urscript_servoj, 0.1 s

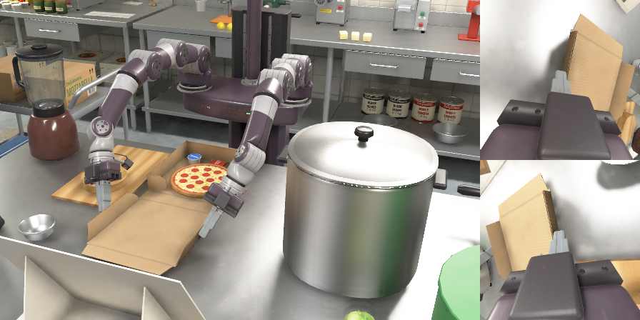R joints 4 69 7 48 48 30 -31, 740 -155 907, 55 33 -76, -4 -90 -42, 0. L joints 4 78 -6 49 46 32 -30, 749 146 905, 54 -35 -76, 0 -91 42, 0. Torso joints 719. Base. Camera 1785 613 1681, -84 -30 -45, -34 94 1
servoj([0.0737, 1.2120, 0.1202, 0.8332, 0.8419, 0.5235, -0.5484]) # right
rq_move(255) # right
servoj([0.0623, 1.3636, -0.1015, 0.8624, 0.7985, 0.5665, -0.5210]) # left
rq_move(255) # left
set_torso([0.719])
set_base([0.000, 0.000, 0.0000])

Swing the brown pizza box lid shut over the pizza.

servoj([0.0715, 1.2106, 0.1266, 0.8308, 0.8628, 0.5259, -0.5647]) # right
servoj([0.0599, 1.3671, -0.1014, 0.8578, 0.8072, 0.5731, -0.5254]) # left
set_base([0.000, 0.000, -0.0001])
